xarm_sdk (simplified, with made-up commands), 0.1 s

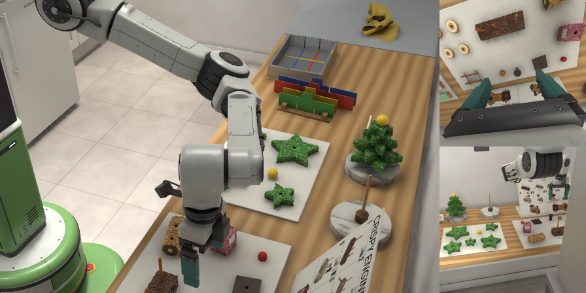R 781 -274 203, 0 0 -100, 0 100 0, 94. Base. Camera 1091 -878 971, -34 73 -60, 91 42 0
arm.set_servo_cartesian([780.9, -274.3, 203.1, 180.0, -0.1, 180.0])
arm.set_gripper_position(850)
base.move(0.0, 0.0, 0.0)

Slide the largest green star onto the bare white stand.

arm.set_servo_cartesian([780.9, -274.2, 203.2, 180.0, 0.0, 180.0])
base.move(23.6, -11.6, 1.2)
